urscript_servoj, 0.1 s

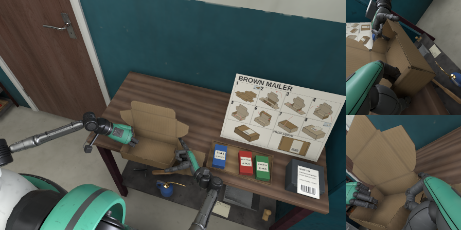R joints 9 30 -9 61 124 -67 -32, 441 -211 820, -14 96 -23, 99 15 5, 92, tips 15 -12 123, 20 38 68, 2 153 103, -10 40 66, -21 39 59. L joints 30 24 -51 91 50 -52 -53, 459 -8 804, 34 1 -94, -4 100 0, 11, tips 13 -38 123, 23 -66 124, 6 -63 123, -10 -43 54, -22 -42 50. Torso joints 324. Base. Camera -8 -387 1737, 58 21 -79, 33 -95 -1
servoj([0.1593, 0.5247, -0.1617, 1.0620, 2.1622, -1.1643, -0.5550]) # right
rq_move(10) # right
set_thumb([0.015, -0.012, 0.123]) # right
set_index([0.020, 0.038, 0.068]) # right
set_middle([0.002, 0.153, 0.103]) # right
set_ring([-0.010, 0.040, 0.066]) # right
set_little([-0.021, 0.039, 0.059]) # right
servoj([0.5230, 0.4216, -0.8968, 1.5955, 0.8759, -0.9079, -0.9234]) # left
rq_move(226) # left
set_thumb([0.013, -0.038, 0.123]) # left
set_index([0.023, -0.066, 0.124]) # left
set_middle([0.006, -0.063, 0.123]) # left
set_ring([-0.010, -0.043, 0.054]) # left
set_little([-0.022, -0.042, 0.050]) # left
set_torso([0.324])
set_base([0.000, 0.000, 0.0000])

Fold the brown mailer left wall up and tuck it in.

servoj([0.1617, 0.5232, -0.1598, 1.0608, 2.1613, -1.1645, -0.5560]) # right
rq_move(14) # right
set_middle([0.001, 0.149, 0.107]) # right
set_little([-0.021, 0.039, 0.060]) # right
servoj([0.5251, 0.4211, -0.8969, 1.5949, 0.8753, -0.9066, -0.9238]) # left
rq_move(255) # left
set_thumb([0.016, -0.049, 0.120]) # left
set_middle([0.006, -0.062, 0.123]) # left
set_ring([-0.011, -0.043, 0.056]) # left
set_little([-0.022, -0.042, 0.051]) # left
set_base([0.000, 0.000, 0.0003])
